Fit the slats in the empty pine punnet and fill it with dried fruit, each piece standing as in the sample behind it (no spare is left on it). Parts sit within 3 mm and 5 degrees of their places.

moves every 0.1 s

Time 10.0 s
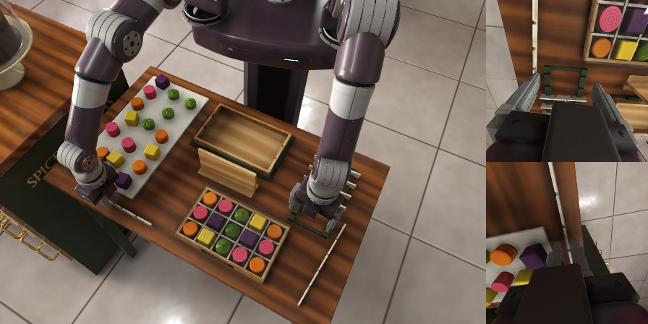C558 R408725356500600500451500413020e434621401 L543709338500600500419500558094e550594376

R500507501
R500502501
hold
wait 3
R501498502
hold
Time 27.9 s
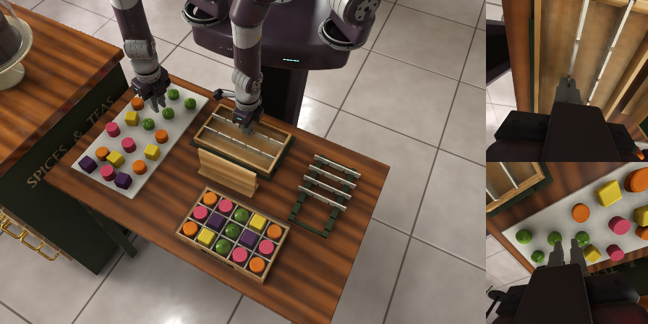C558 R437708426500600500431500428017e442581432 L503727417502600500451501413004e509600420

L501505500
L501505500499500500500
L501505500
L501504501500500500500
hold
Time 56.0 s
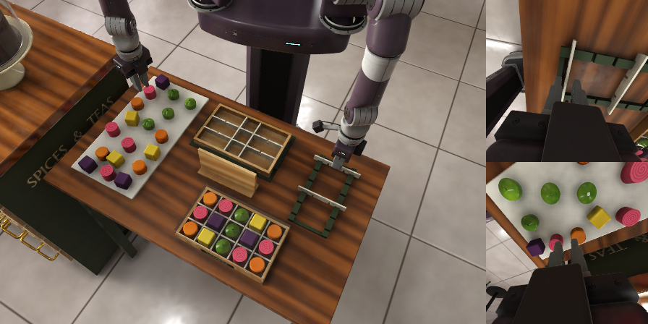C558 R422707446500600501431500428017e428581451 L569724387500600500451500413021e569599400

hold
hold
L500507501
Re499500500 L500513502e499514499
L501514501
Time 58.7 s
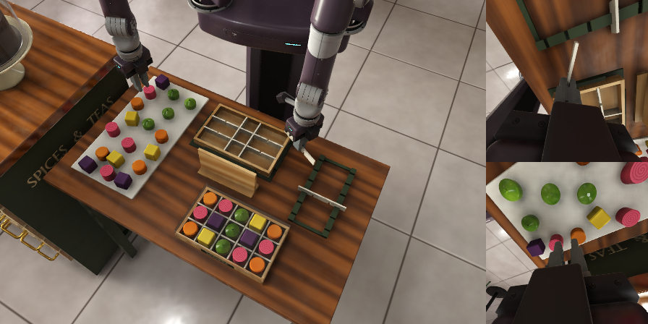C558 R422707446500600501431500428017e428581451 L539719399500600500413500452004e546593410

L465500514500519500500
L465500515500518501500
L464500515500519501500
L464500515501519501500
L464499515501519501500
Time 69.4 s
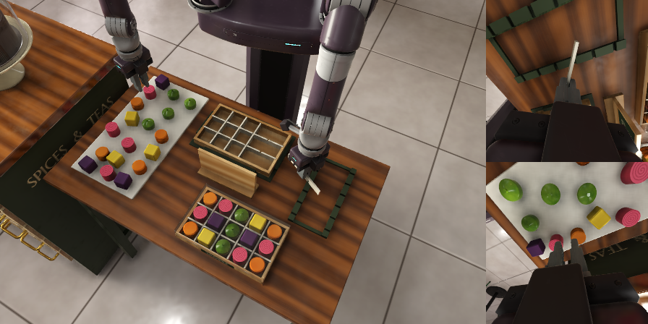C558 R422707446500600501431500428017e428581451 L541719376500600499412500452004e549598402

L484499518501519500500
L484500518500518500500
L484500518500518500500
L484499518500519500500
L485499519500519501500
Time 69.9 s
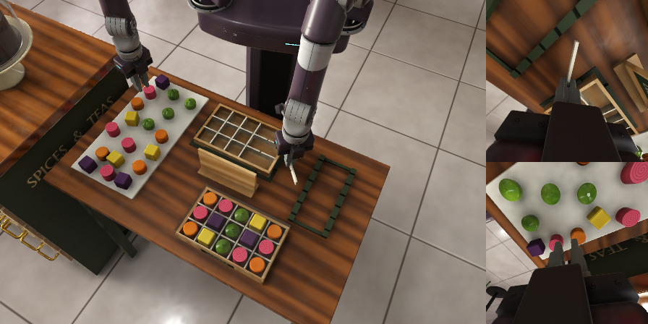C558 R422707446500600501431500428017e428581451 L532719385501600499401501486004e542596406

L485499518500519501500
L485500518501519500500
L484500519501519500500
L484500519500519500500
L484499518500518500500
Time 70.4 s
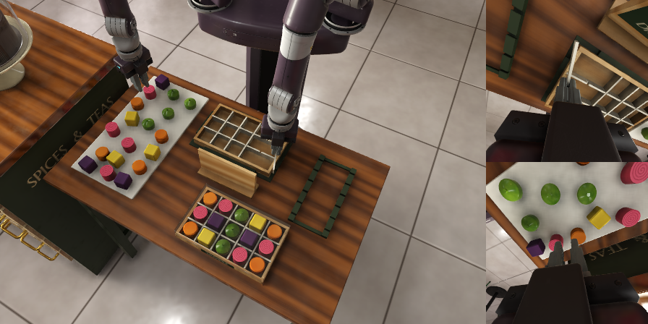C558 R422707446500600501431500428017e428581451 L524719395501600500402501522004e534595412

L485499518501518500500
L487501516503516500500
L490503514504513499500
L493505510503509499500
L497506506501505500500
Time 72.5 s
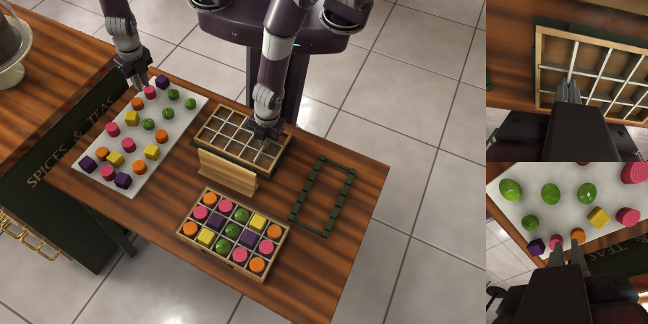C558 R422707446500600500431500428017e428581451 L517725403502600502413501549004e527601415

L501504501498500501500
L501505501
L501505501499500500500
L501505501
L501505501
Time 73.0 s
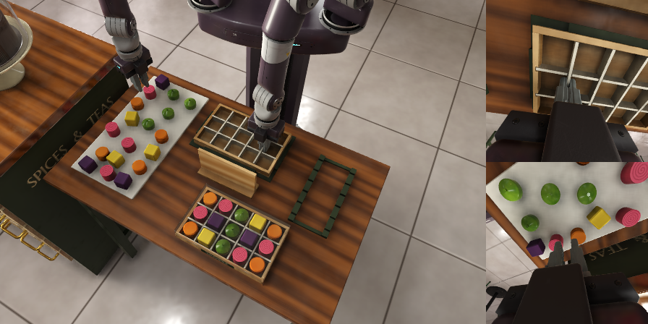C558 R422707446500600501431500428017e428581451 L516728403501600499413501549004e526603415

L501504501
hold
hold
L501499501
hold
R501499501
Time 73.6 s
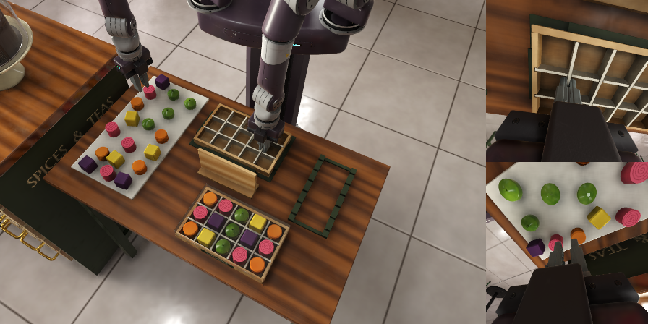C558 R422707446500600501431500428017e428581451 L516729403501600499413501549004e526604415

hold
R503499498500501500500 L501499500500500500514
R506499491499504500500 L501499500500500500513
R510499481499507500500 L501496500
R516500468500512500500 L501488501500500501500
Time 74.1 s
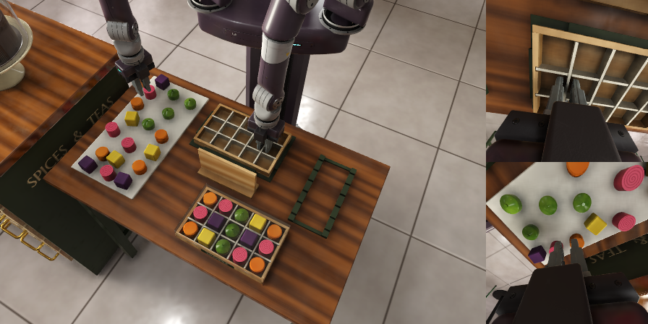C558 R424707440500600500425500433017e430581448 L516728403501600499413501549017e526603415

R519500463500514500534 L501482501
R516500471500511500500 L502480500
R511500480499508500500 L502480501
R509499484499506500500 L501480502
R509500485499506500500 L501480502501500500500
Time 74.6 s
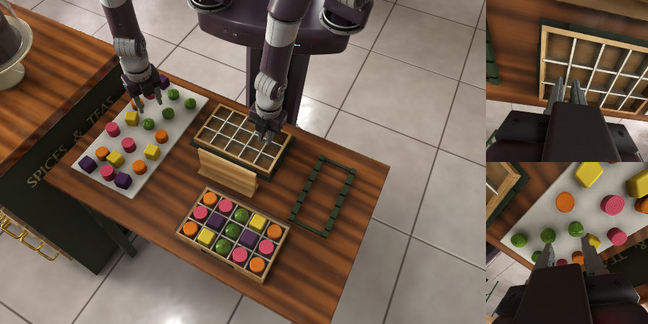C558 R430707427499600501415500447051e436581435 L517718403500600499413500549017e529594418

R511501484499507500500 L502480500
R514503477499509499500 L512476499
R516507470500511499500 L524471498
R514516474500509499500 L538478497
R510524485499506499500 L550490496
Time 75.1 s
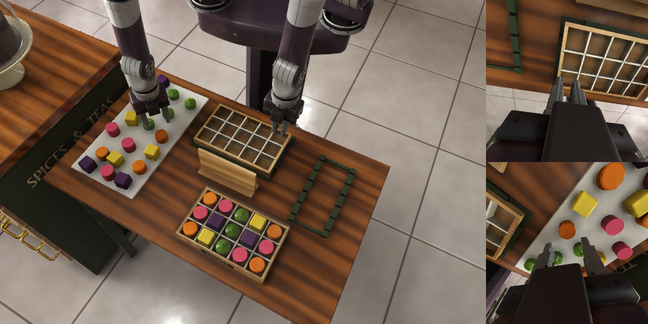C558 R437713413500600501407500462051e442586425 L529705402499600500413499549017e539582420

R505523494 L556497495
R502516499 L558499496
R500508501 L559500496
L559500496
L559500496
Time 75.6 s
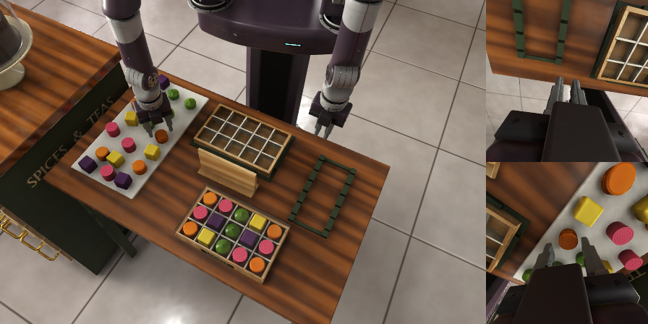C558 R437719412500600500407500464051e441593421 L558705399499600500413499549017e559580416

L559500495
L559500495
L558500496499500498500
L553501497
L545502498
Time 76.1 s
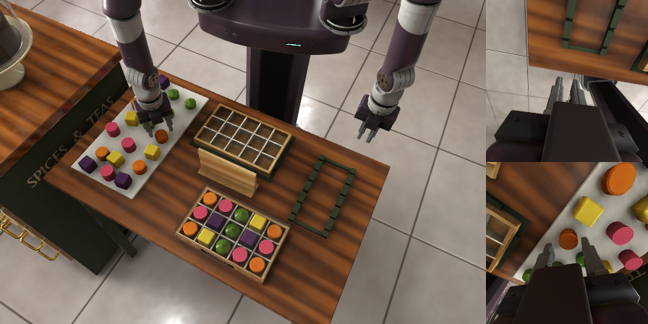C558 R437719412500600500407500464051e441593421 L585705396499600500413499549017e580581415

L532504498
L519507499
L509506500
hold
hold
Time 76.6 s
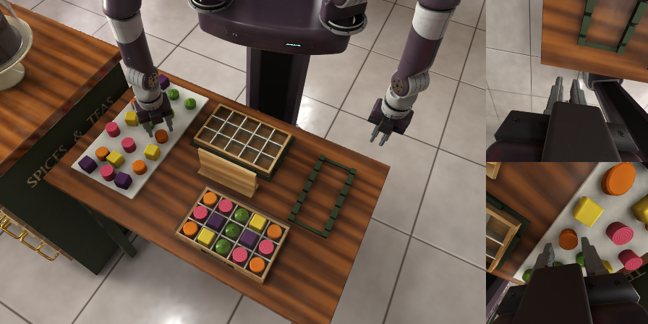C558 R437719412500600500407500464051e441593421 L594707395500600500413500549017e587583414

hold
hold
hold
hold
hold
R499507501 L499499501e502499494
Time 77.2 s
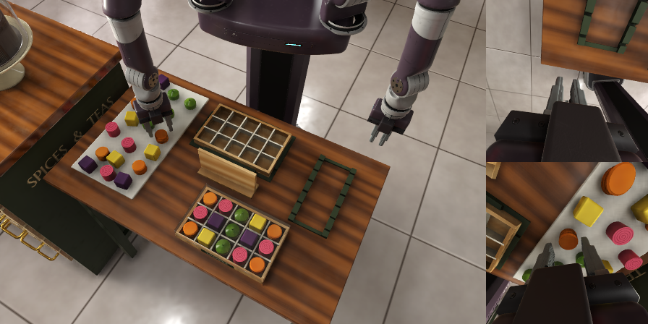C558 R437719412500600500407500464051e441593421 L594707395500600500413500549017e587583414

R498513502 Le502498495
R498514502
R500511502
R501505501
R500501501
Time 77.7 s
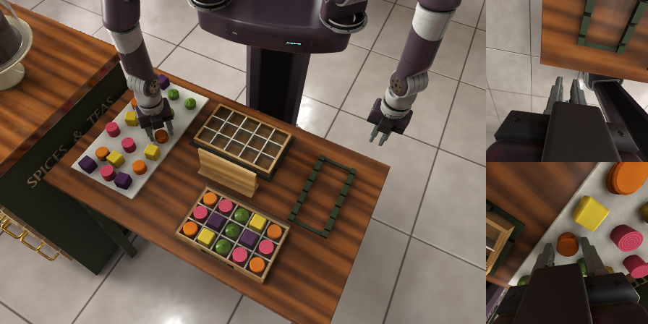C558 R437725413500600500407500464051e439599419 L594707395500600500413500549017e587583412

R500499501
R500499501500500500486
hold
R500500500
R500500500500500500497
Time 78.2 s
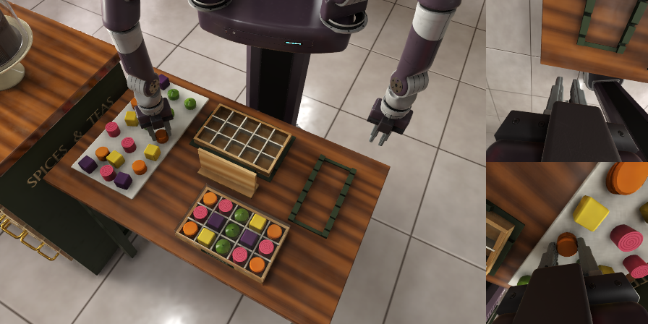C558 R437725413500600500407500464038e439599419 L594707395500600500413500549017e587583412

hold
R500500501
hold
hold
R501491501
R505481501
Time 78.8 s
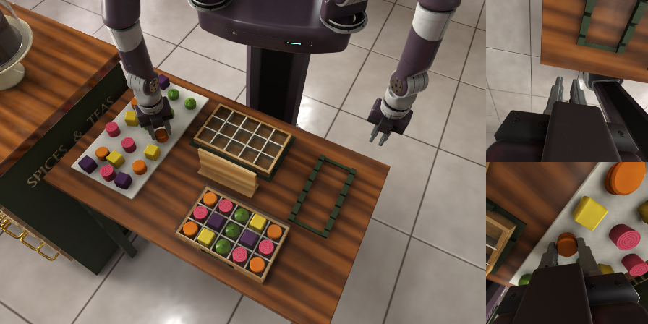C558 R437722413500600500407500464038e439597419 L594707395500600500413500549017e587583412

R517476500
R531476500
R544484500500501500500
R552493499500502500500
R555498498500502500500
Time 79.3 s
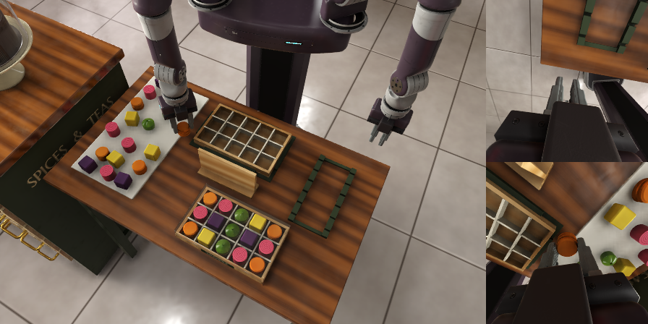C558 R458714412499600500406499465038e456588417 L594707395500600500413500549017e587583412

R556499498500502500500
R556500499500502499500
R556499499
R556499499500501499500 L500499501
R556500499500502499500
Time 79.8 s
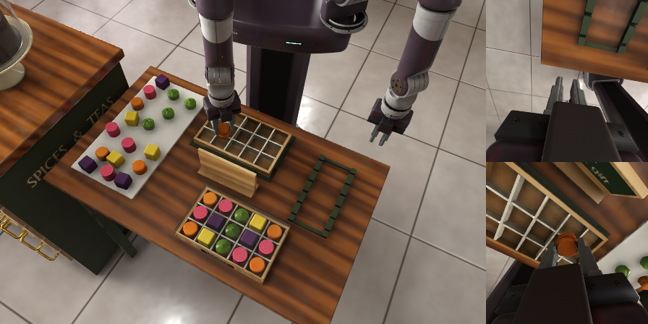C558 R488714411499600500405499468038e484588415 L594707395500600500413500549017e587583412

R556500499
R557499498499502499500
R556499498
R555498497500501500500
R550499497500502500500
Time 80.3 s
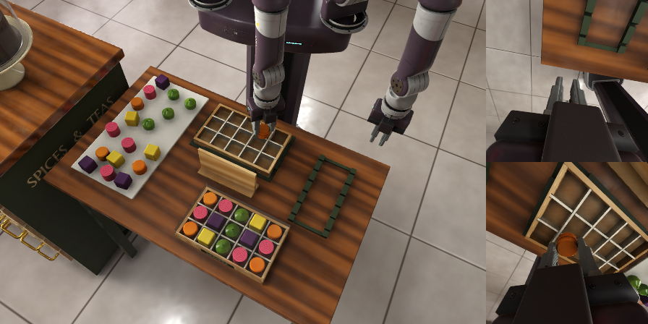C558 R517715410499600500404499471038e508589421 L594707395500600500413500549017e587583412

R542501499
R528505501
R515507501
R506504500
R502501501
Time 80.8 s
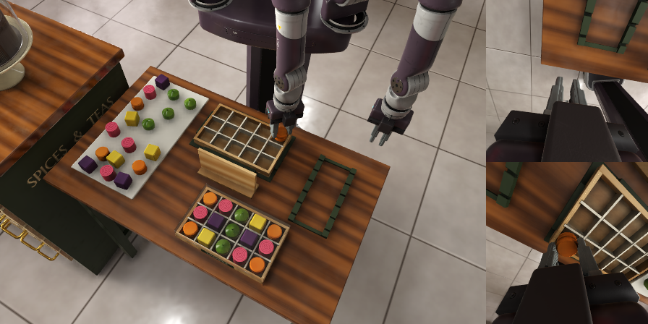C558 R528717410500600500404500472038e517593424 L594707395500600500413500549017e587583412

hold
hold
hold
hold
R499499500
R498499500
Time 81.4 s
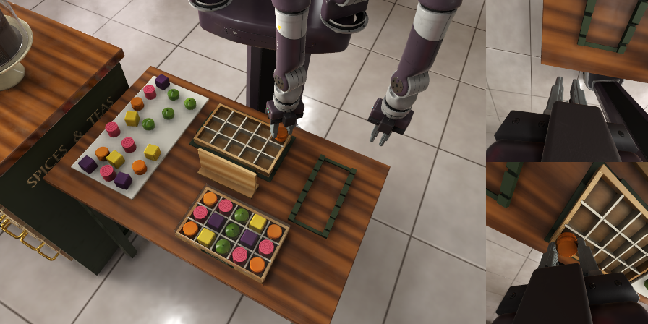C558 R528717410500600500404500472038e517593424 L594707395500600500413500549017e587583412

hold
hold
hold
R498502505
R497505508
R498511506
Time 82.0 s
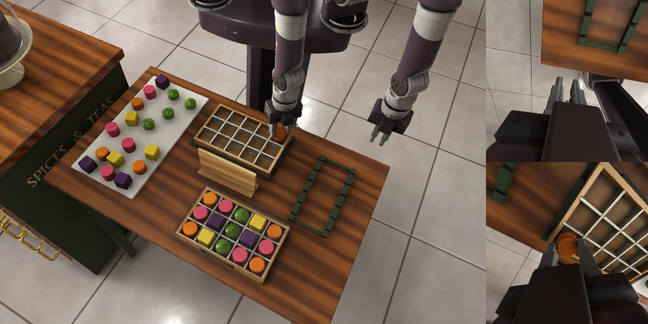C558 R527719412500600500404500472038e517594424 L594707395500600500413500549017e587583412

R499516503
R499514501
R499509501
R499504501
hold
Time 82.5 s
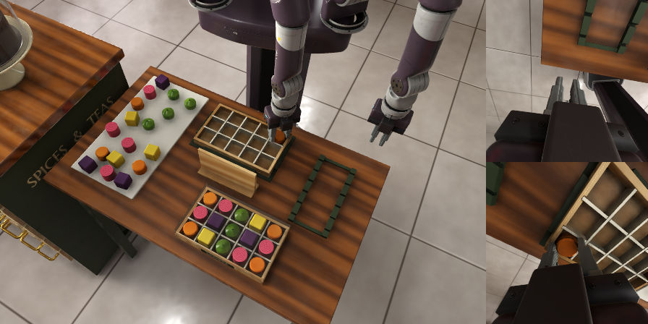C558 R527725412500600500404500472038e519599422 L594707395500600500413500549017e587583412

hold
R500499501500500500503
hold
R499495501
R499487501
R495481500
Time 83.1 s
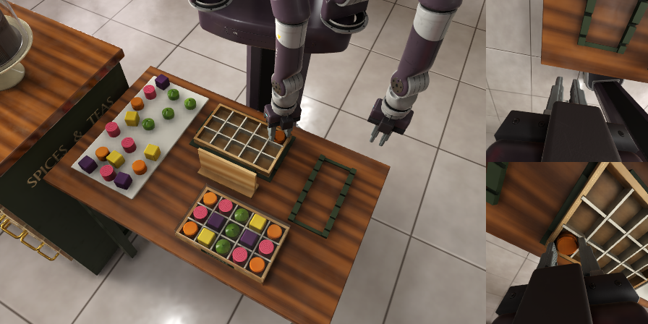C558 R527722412500600500404500472041e518597423 L594707395500600500413500549017e587583412

R489479500500501500500
R477484500500502500500
R462492499500503500500
R452498498500504500508
R447499497500504500500
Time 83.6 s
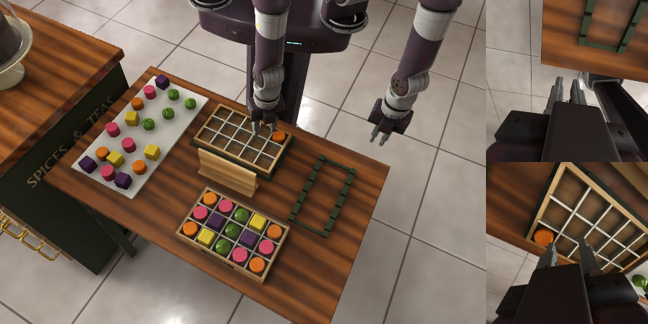C558 R512716411500600500403500476046e507590420 L594707395500600500413500549017e587583412

R446500497500504500500
R447499497500504500500
R446499497500504500500e454499487
R446499496500504501500e453499490 Le500501500
R446499495500504501500e452501495
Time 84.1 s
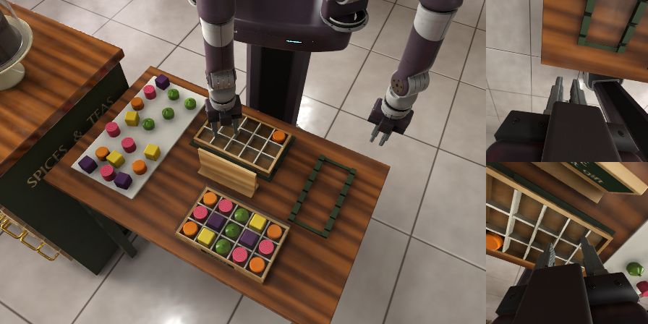C558 R484716409501600500401501484049e482589413 L594707395500600500413500549017e587583412

R446500497500504501500e452502500
R446499498499504500500e453501503
R447499498499504500500e454501505
R447500497500504500500
R446500496500504500500
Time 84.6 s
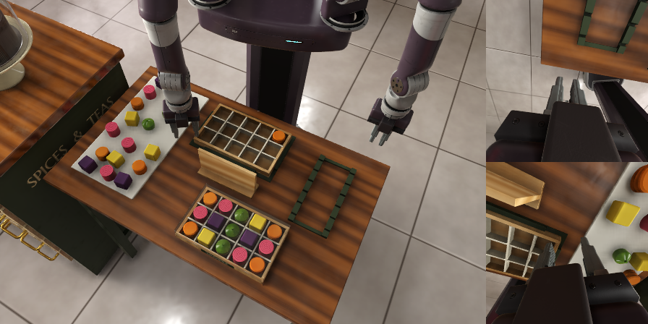C558 R455716408500600500400500491049e456590415 L594707395500600500413500549017e587583413

R446499495500504500500
R445498496500504500500
R446499497499504500500
R446499497499504501500
R450500498500504501500
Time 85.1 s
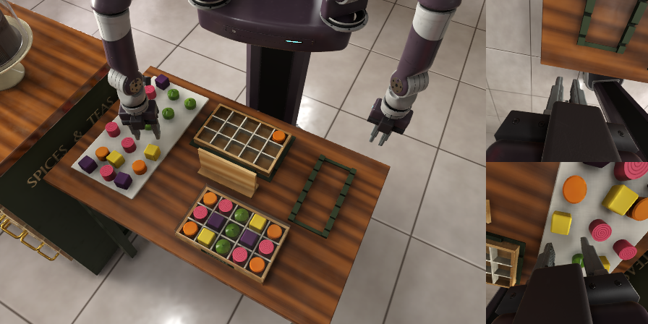C558 R427716405501600500400501498049e437592423 L594707395500600500413500549017e587583413

R457501498500504501500
R469503499
R481506500500501501500
R492506500
hold
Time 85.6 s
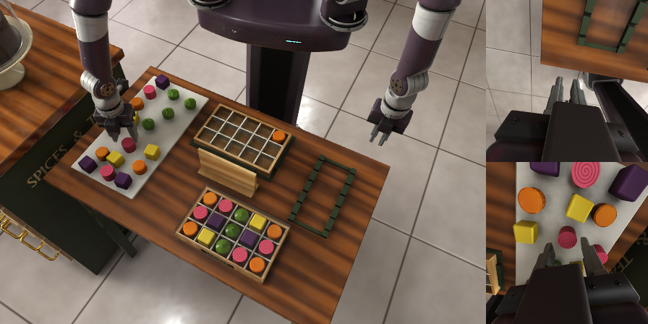C558 R413718405501600500400501502049e429597426 L594707395500600500413500549017e587583413

hold
R500499501
hold
R500502500
R501506500
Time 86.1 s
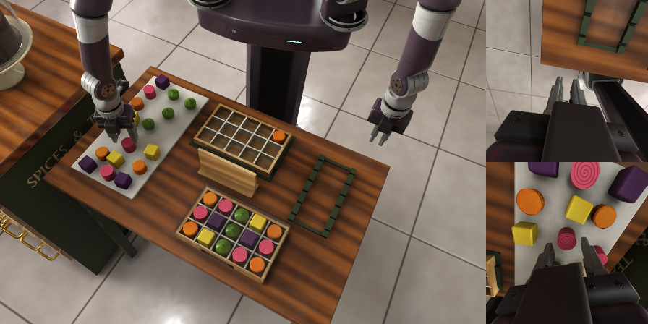C558 R412719404500600500400500502049e429598426 L594707395500600500413500549017e587583413

R501509500
R500511500
R500510501
R501508501
R501504501
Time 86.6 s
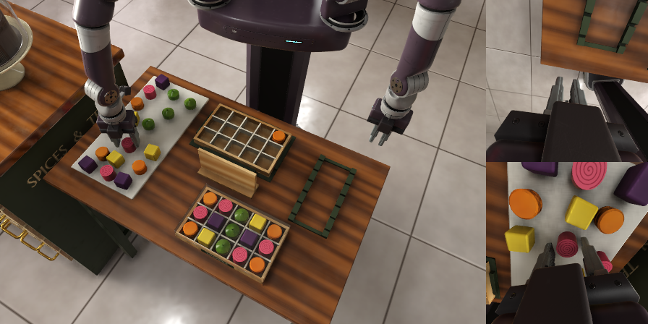C558 R413725404500600500400500502049e428603425 L594707395500600500413500549017e587583413

hold
R500500501
R500500501500500500486
hold
hold
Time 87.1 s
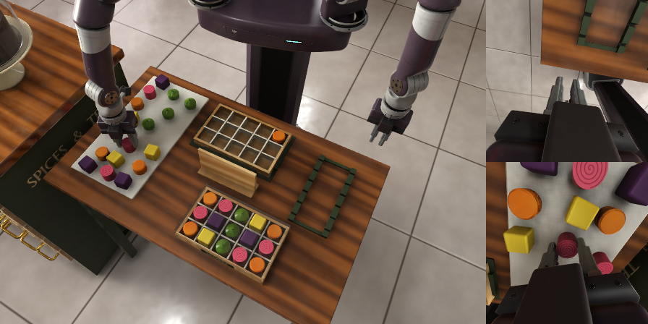C558 R413725404500600500400500502037e427603424 L594707395500600500413500549017e587583413

hold
hold
R500499500500500500497
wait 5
R501499501
hold
R501499501
hold
hold
R501490501
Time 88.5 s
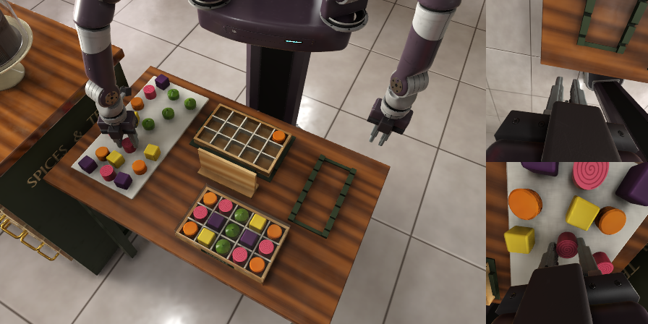C558 R413725404500600500400500502037e428603424 L594707395500600500413500549017e587583413

R503480501
R512472501
R523469500
R537477499500501500500
R549489499500502500500
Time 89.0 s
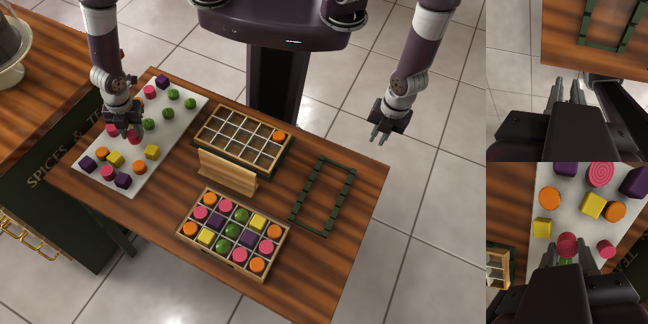C558 R422713404500600500400500502037e436591425 L594707396500600500413500549017e587583413

R555497499
R556499499
R556499499500501499500
R557499499500502499500
R556500500
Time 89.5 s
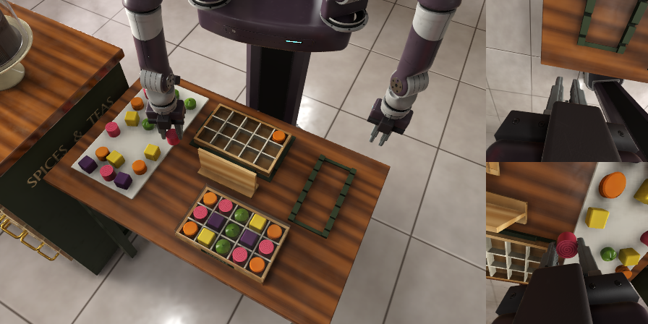C558 R452712403500600500400500505037e456587418 L594707395500600500413500549017e587583413

R556499499500502500500
R556499499
R556500500500501499500
R556500500500501499500
R556500499500502499500
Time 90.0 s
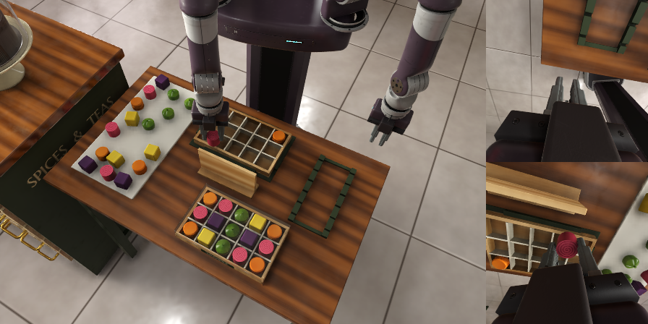C558 R481712402500600500400500507037e480586415 L594707395500600500413500549017e587583413

R557499499
R557499499500502500500
R557499500
R554501500500501499500
R546506500500501498500
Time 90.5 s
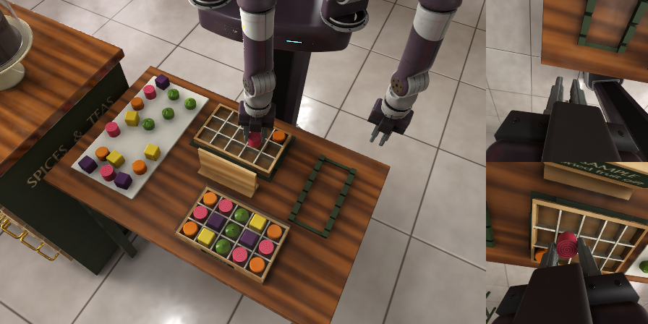C558 R508712401499600500401499510037e503588419 L594707395500600500413500549017e587583412

R537511500500501498500
R522513500
R509512500
R502508501
R500502501
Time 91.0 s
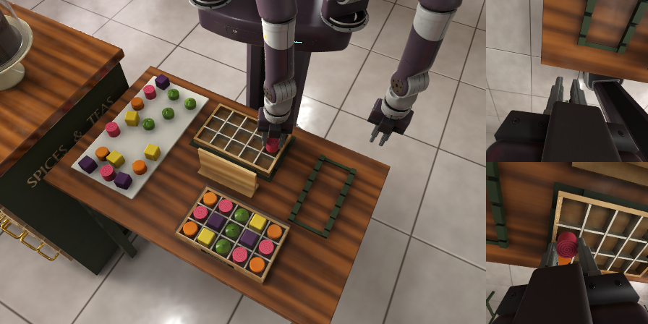C558 R522718401500600500401500511037e511595419 L594707395500600500413500549017e587583413

hold
hold
R499504501
R499509501
R499511501
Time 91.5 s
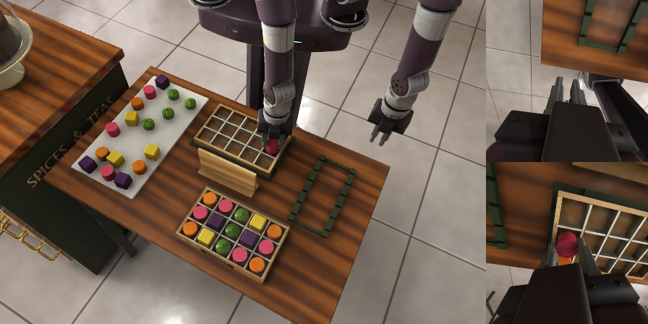C558 R522720401500600500401500511037e511597418 L594707395500600500413500549017e587583412

R500511501
R500510501
R500506501
R499503502
hold
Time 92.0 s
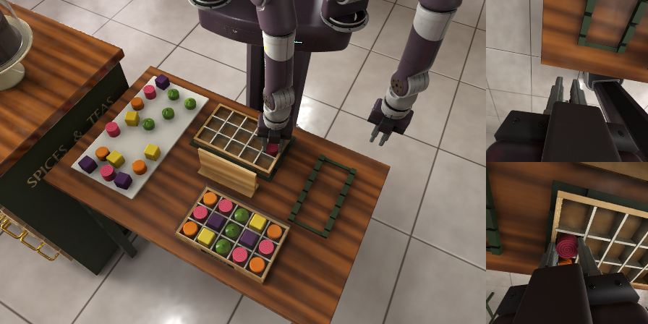C558 R522725401500600500401500511037e512601417 L594707395500600500413500549017e587583413

R499499501
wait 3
R499499501
hold
hold
R499499501500500500503
hold
R499495501
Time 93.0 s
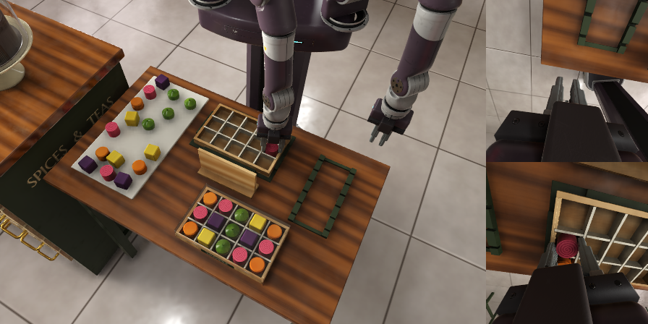C558 R521725401500600500401500511040e511601417 L594707395500600500413500549017e587583412

R499487501
R496481501
R490479501
R478484502
R463492502
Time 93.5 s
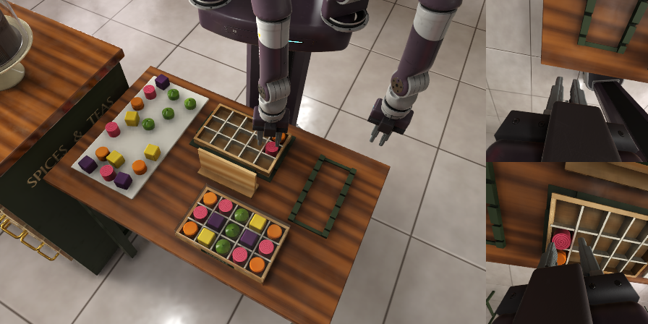C558 R517716401500600500401500511040e507593418 L594707395500600500413500549017e587583412

R453497502500501500510
R449499502
R448500502500501501500
R447500503
R447500502
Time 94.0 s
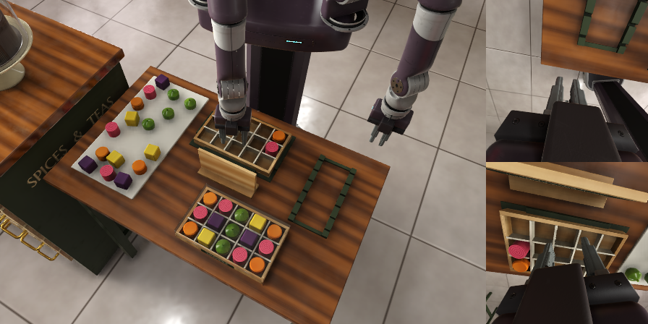C558 R490716402500600500401500512050e487590414 L594707395500600500413500549017e587583412

R446499501
R446499498500501500500
R447499495
R448499492
R448499490
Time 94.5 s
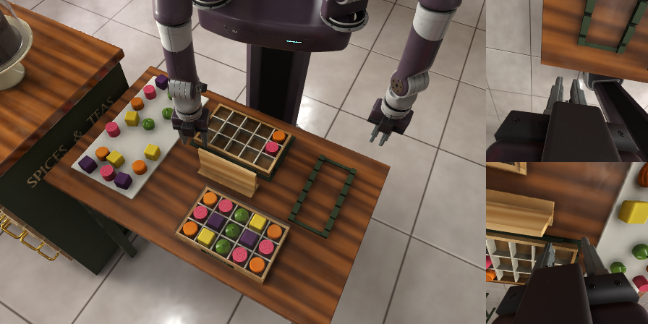C558 R462716400501600500401501513050e464591414 L594707395500600500413500549017e587583413

R448500488500501501500
R448500486
R449499482
R451499480
R457500480500501501500
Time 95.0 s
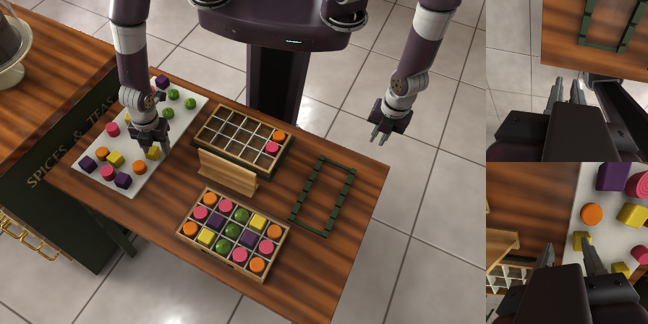C558 R436716391501600500401501514050e446595417 L594707395500600500413500549017e587583413

R464501482
R474503486
R484506492499500501500
R493506497
hold
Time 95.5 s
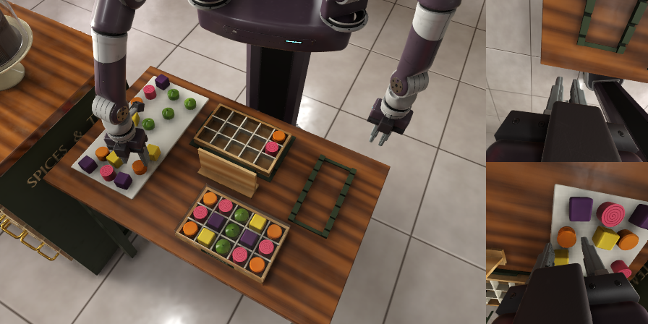C558 R424718385500600500401500515050e440602417 L594707395500600500413500549017e587583413

R500500500
hold
hold
hold
R500504501
R501508501
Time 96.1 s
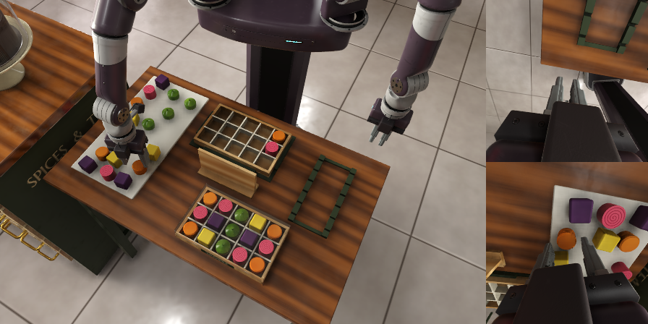C558 R423720385500600500401500515050e440603417 L594707395500600500413500549017e587583413

R501511501
R500511500
R500509501
R500506501
hold
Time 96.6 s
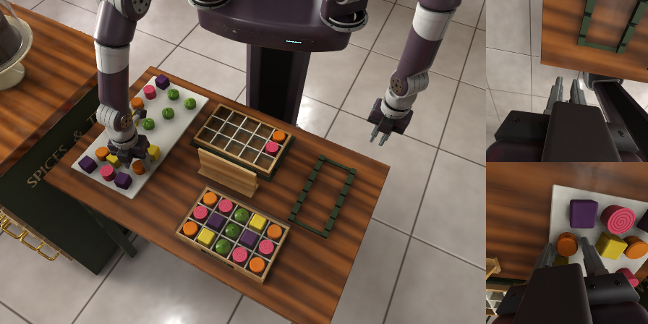C558 R423725384500600500401500515050e439607415 L594707395500600500413500549017e587583413

hold
R501499501500500500486
R500500501
R500500501
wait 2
R500500501500500500497
